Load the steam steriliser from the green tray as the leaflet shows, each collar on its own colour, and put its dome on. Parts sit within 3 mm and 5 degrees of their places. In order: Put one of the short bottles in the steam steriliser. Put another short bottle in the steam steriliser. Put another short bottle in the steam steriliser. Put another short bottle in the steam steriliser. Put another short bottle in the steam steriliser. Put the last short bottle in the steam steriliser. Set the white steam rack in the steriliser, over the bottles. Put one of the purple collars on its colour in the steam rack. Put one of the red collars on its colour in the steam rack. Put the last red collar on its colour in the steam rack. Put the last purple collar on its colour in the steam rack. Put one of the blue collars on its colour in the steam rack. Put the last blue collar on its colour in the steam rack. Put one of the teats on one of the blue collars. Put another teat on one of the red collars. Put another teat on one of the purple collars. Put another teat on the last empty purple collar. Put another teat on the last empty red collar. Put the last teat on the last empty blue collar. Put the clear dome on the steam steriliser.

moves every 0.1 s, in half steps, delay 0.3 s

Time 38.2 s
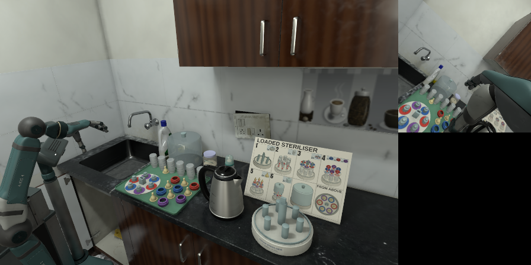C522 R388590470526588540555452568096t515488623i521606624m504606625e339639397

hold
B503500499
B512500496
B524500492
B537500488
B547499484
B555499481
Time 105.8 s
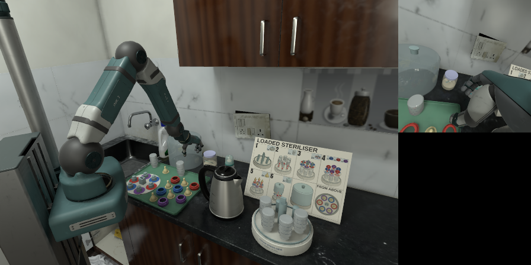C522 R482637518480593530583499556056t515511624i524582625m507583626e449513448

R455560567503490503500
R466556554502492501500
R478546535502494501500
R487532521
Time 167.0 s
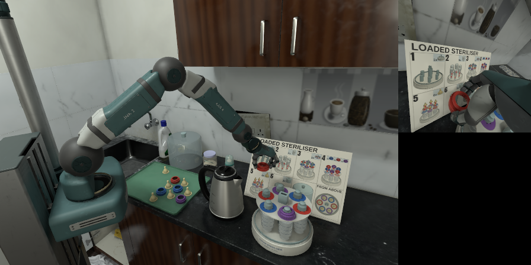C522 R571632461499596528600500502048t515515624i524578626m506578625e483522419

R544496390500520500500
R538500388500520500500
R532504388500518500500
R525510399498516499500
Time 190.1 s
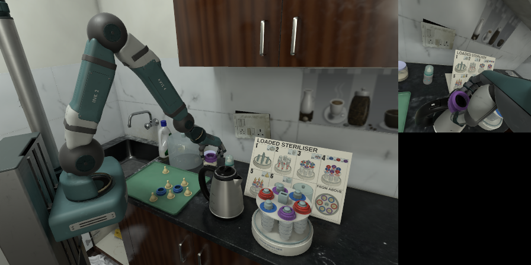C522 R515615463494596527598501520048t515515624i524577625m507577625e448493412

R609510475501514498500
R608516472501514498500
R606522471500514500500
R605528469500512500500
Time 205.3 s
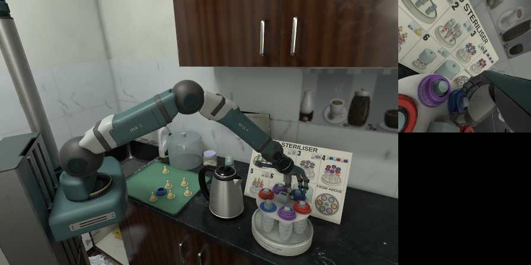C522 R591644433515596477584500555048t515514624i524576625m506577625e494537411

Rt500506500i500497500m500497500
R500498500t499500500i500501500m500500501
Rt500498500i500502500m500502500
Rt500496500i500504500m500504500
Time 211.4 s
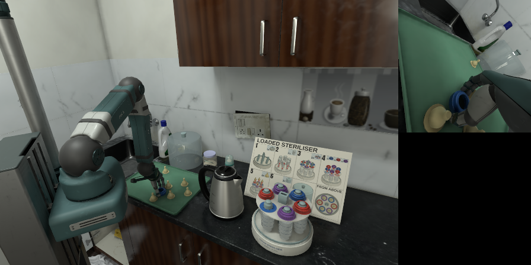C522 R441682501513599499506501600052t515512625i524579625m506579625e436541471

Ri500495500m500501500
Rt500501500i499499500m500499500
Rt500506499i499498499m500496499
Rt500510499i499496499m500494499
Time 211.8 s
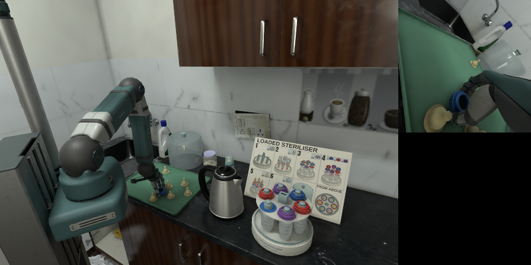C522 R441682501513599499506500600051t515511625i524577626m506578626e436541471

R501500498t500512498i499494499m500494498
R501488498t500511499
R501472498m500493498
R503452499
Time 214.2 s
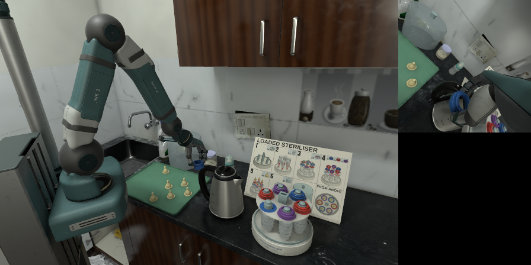C522 R500621461510599491566500575048t515513624i524576625m506576625e444492414

R599500427498526499500
R598506427498526499500
R598512427501524498500
R597518428499522497500
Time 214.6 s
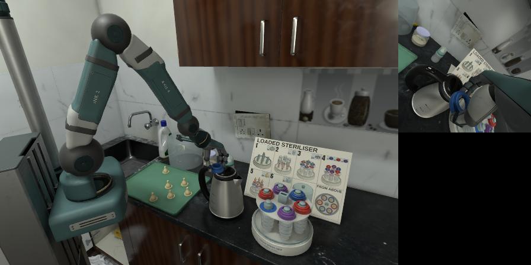C522 R519620447508599489580501560048t515513624i524576625m506576625e451494410

R596524430499520497500
R596532432498520499500
R593538435500518500500
R581542444501514498500
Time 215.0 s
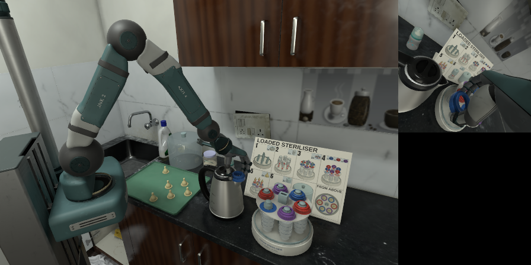C522 R539623433506599488588500547048t515513624i524576625m506576625e462499407

R567544455499512497500
R546538469
R525530483
R511518491501502498500
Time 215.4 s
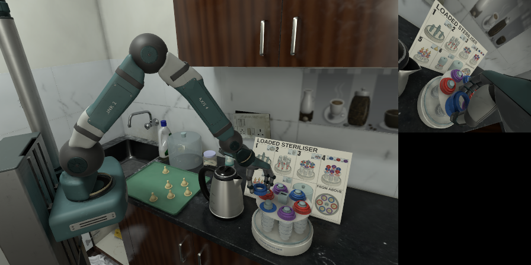C522 R555631422504599487593501537048t515513624i524576625m506576625e475508405

hold
hold
hold
hold
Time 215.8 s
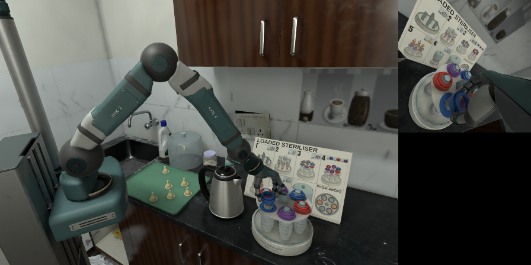C522 R559635420505599487594500535048t515513624i524576625m506576625e479512404

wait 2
R501506504
R504512508500498500500
R504522506
R502530501
R500532500
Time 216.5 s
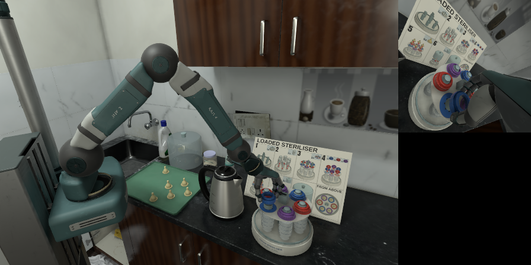C522 R559636421505599487593500536048t515513624i524576625m506576625e479513404

R500526500
R500522500
R500516500
R500508500
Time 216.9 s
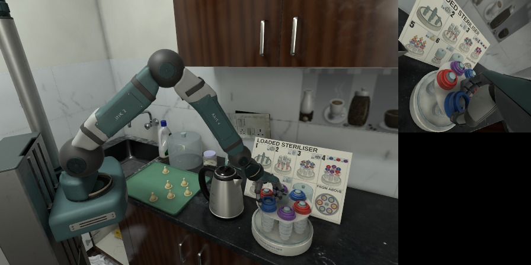C522 R559642421505599487593500536048t515513624i524576625m506576625e483517405

Rt500512499i501495500m500495499
hold
hold
hold
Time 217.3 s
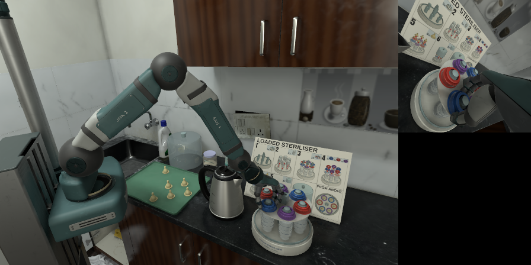C522 R559644421506599487593499536048t515513624i524576625m506576625e484518405

Rt500509499i499497499m500496499
R500502500t500503500i500499500m500499500
Rt500499500i500501500m500501500
R500500500t500497500i500503500m500503500
Rt500495500i500505500m500505500
Rt500495500i499508500m500508500
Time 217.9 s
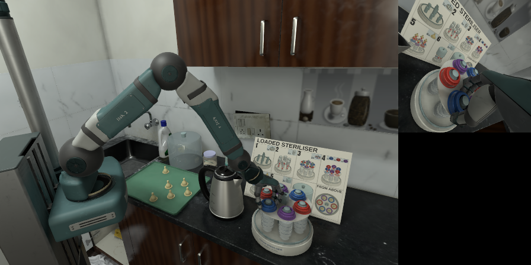C522 R559644421506599487593499536049t515512624i525576626m506576625e484518405

Rt500498500i499506500m501509500
Rt500501500i499503500m501509500
Rm501508500
Rm501508500
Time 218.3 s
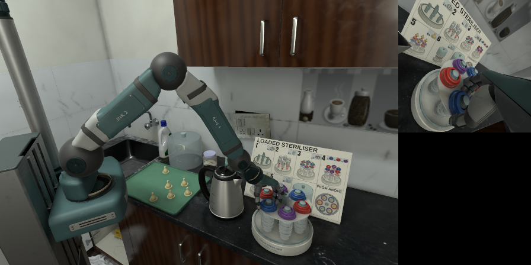C522 R559644421505599487593500536059t515508624i524584626m506580625e483518405

hold
Ri500499500
hold
hold
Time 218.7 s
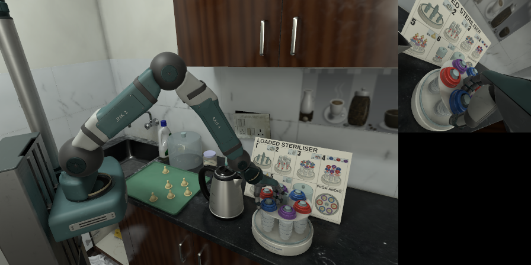C522 R559644421505599487594500535060t515509624i524585625m506584625e483518405

hold
hold
hold
Ri500498500
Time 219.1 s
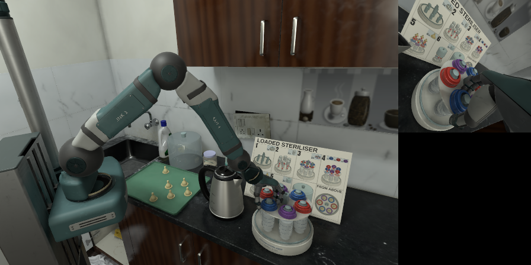C522 R559644421505599487594500535060t515509624i524585625m506585625e483518405

hold
hold
Rm501503500
hold
Rm501502500
hold
Rm501501500
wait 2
R502488501m500500499
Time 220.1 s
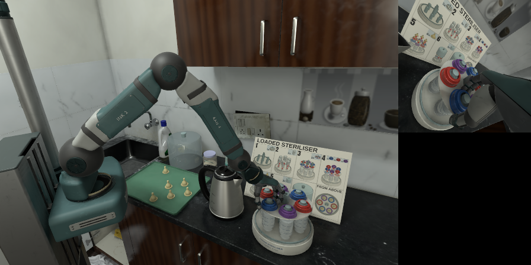C522 R559644421505599487593500536060t515509624i524583625m507586625e483518405

R499472502t500506500i500494500m500495500
R494452504t500512500i500488500m499488500
R484438510500498500500t500512500i500488500m499488500
R457438522500494500500t500511500i500488500m500488500
R429446536500490500500t500510500i500494500m500489500
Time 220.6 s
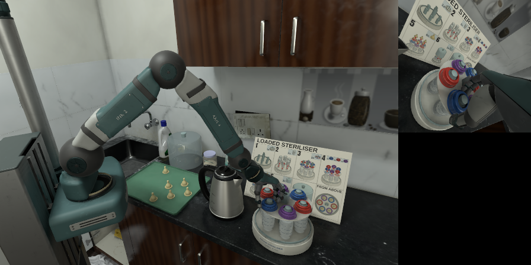C522 R559639421505599487593500536050t515514624i524577626m507581625e480514405

R409458546502488501500t500504500i500495500m500495500
R404466549503488499500t500503500m500496500
R404474551504488499500i500498500
R403478553504486499500t500506499i499496499m500497499
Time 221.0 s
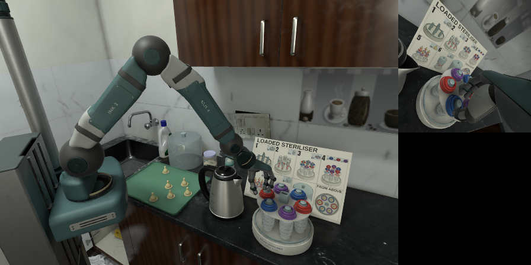C522 R549628427506599488591499541026t515526625i524567626m506568625e468503406

R400482556504484499500t500502500i500499500m500499500
R401486558504484499500i500501500
R402492563506482500500
R403498565506480500500i500501500
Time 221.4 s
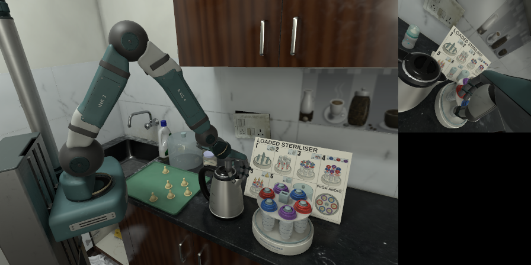C522 R529623437509599491587496549020t515529624i523563625m506565625e455495408

R406504568506480500500
R409508573508478501500
R412516577508476501500
R415526580508476501500
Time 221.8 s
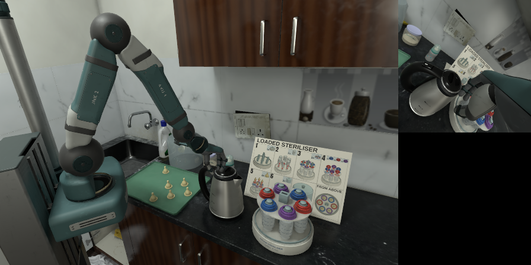C522 R507621451511599497579493561021t515529625i524565625m506565625e446492411

R423538582508476501500
R430546585508478502500
R441556586508480502500
R448566582508482502500
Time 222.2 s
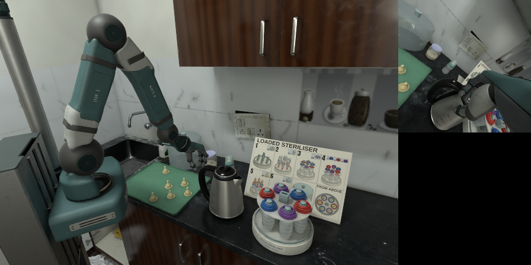C522 R492625464512599503569490572021t515529625i524565625m506565625e445494419

R458578577508484502500
R468586572506488502500
R478594562506490502500
R485598552504492499500
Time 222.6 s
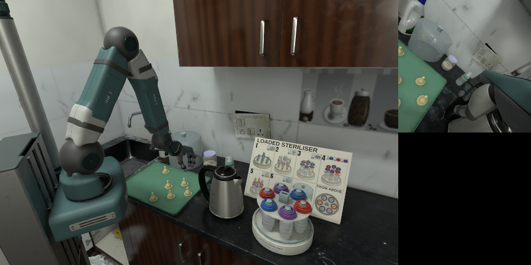C522 R481637480510599509558487580021t515529625i524565625m506565625e450505437

R492596537504496499500
R494586523504498501500
R496564511
R499540504
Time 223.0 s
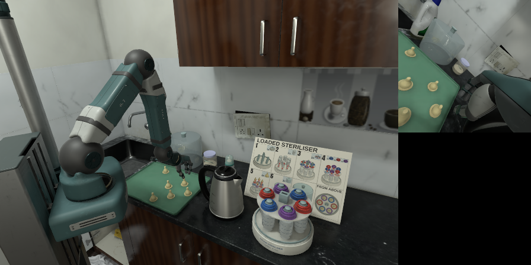C522 R477656492509599512553485583021t515529625i524565625m506565625e456523453

R499520502
hold
hold
hold
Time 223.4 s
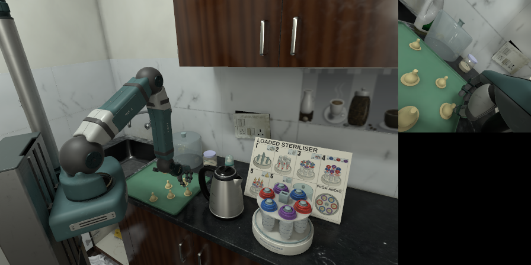C522 R477668495508599513553485583021t515529625i524565625m506565625e458533458

hold
R501508498
R501516498
R500526500
R500532500
R500530500
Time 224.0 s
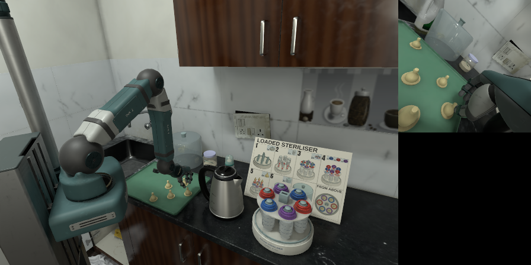C522 R477670495508599513553484583021t515529625i524565625m506565625e459534459

R500522500
R499512497
hold
hold
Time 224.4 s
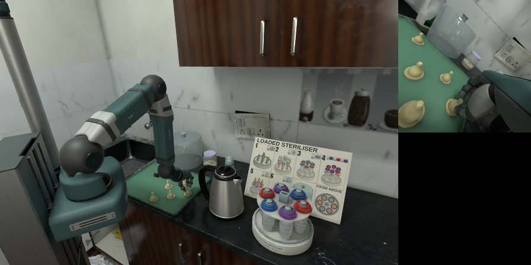C522 R477676495508599513553485583021t515529625i524565625m506565625e460540461

Rt500506500i500495500m500495500
hold
Rt500506500i500495500m500495500
Rt500505500i500495500m500495500
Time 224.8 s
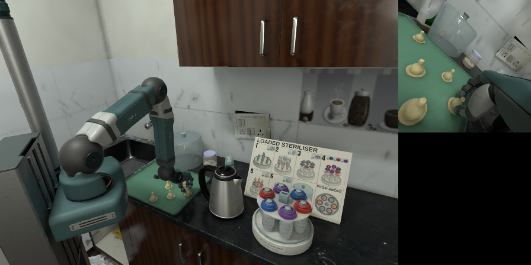C522 R477677495508599513553484583016t515531625i524563626m506563625e460541461

Rt500505500i500495500m500495500
Rt500505500i500494500m500495500
Rt500501500m500499500
Rt500504499i499498499m500498499
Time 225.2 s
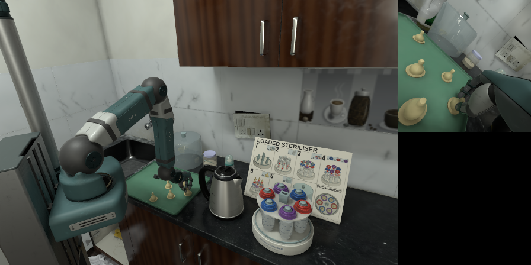C522 R477677495508599513553484583006t515537625i524557626m507558626e460541461

R500500500i499499499
hold
hold
R500486500
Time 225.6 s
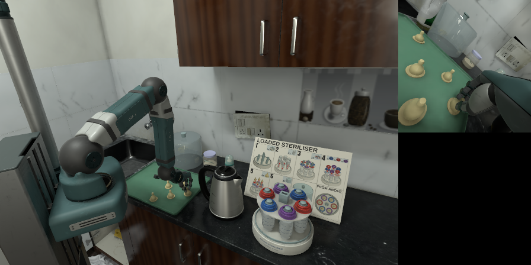C522 R477676495508599513553484583004t515537625i524556626m507557626e460541461

R502470501
R505452504
R515440507500502500500
R542432520500506500500
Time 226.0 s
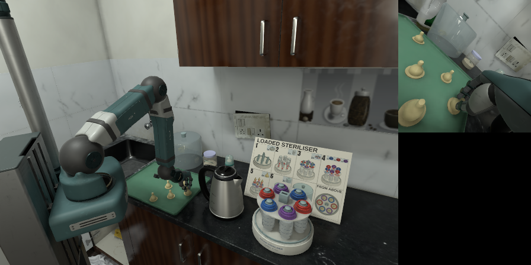C522 R477674495508599513553484583004t515537625i524556626m507557626e460538460

R567434528500508500500
R585440530500512500500
R595446525500514500500
R601450514500514500500
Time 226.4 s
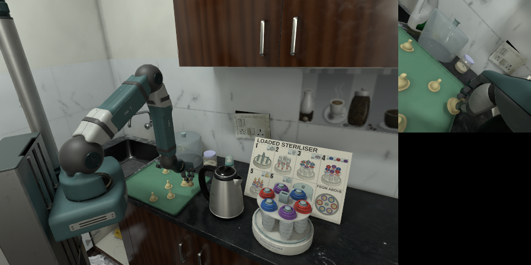C522 R487659499509599513557484581004t515537625i524556626m507557626e459526453

R604452504500516500500
R605454494500516500500
R604454485501516498500
R604456473501518498500
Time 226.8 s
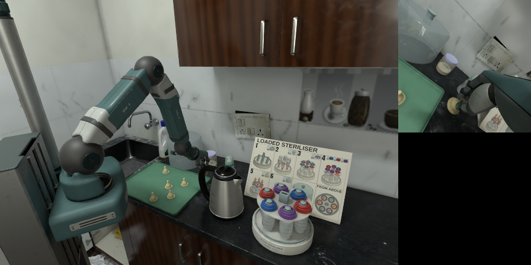C522 R505650502510599512564485575004t515537625i524556626m507557626e462521446

R602458464500518500500
R598460456500518500500
R595462449500518500500
R593462440500518500500
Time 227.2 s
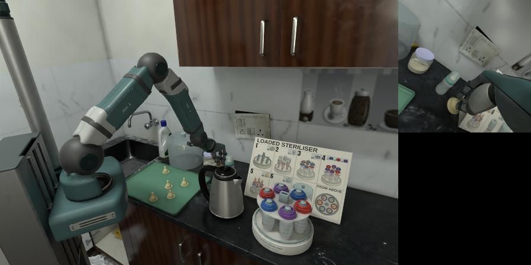C522 R526641498511599511573485566004t515537625i524556626m507557626e467518439

R591464435498518499500
R586466429501518498500
R583468426501518498500
R578470420500518500500
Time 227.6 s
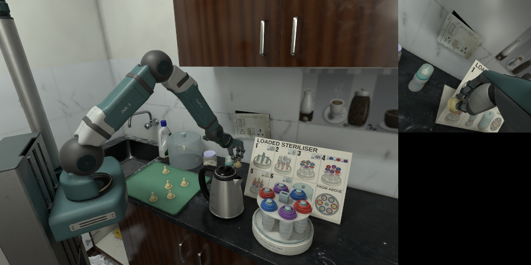C522 R548632485512599508582485555004t515537625i524556626m507557626e472517431

R577472418500518500500
R574476415500518500500
R571480410500518500500
R570484407500518500500
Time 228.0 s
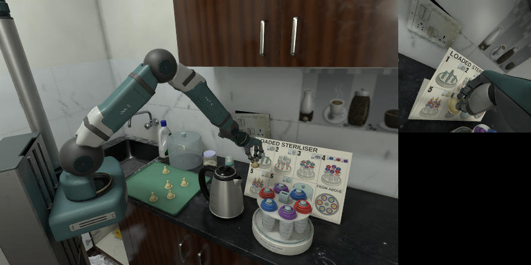C522 R564626469514599507589485543004t515537625i524556626m507557626e476516423

R566488406500518500500
R564494405501518498500
R563502405499518497500
R556514413498516499500
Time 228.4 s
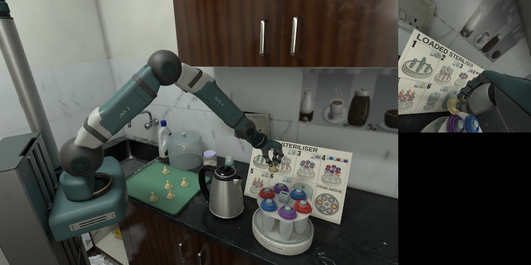C522 R576623452514599505594485532004t515537625i524556626m507557626e480517415

R545522426500512500500
R529526450500508500500
R515524473501504498500
R506516489
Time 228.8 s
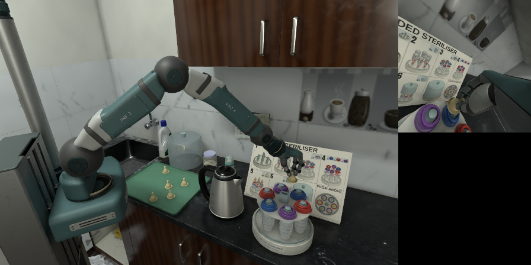C522 R588625435515599503597485521004t515537625i524556626m507557626e486522408

hold
R501500498500500500500
hold
hold
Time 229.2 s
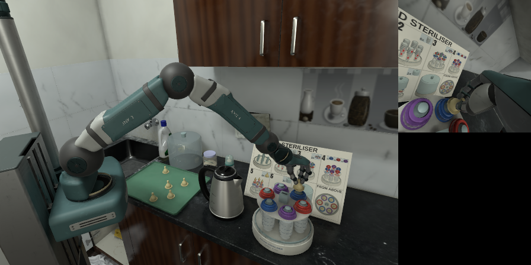C522 R590629432515599503597484519004t515537625i524556626m507557626e488525407

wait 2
R501504504
R503510509500498500500
R503516509
R501518504
R498518499
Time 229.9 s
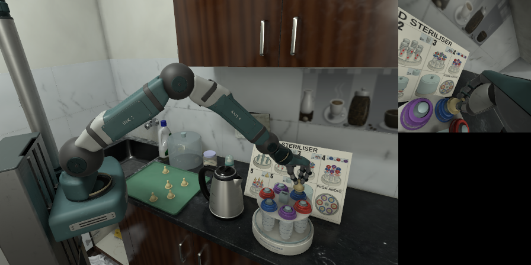C522 R590630432515599503597484520004t515537625i524556626m507557626e489526408

R498516499
hold
hold
R500500500
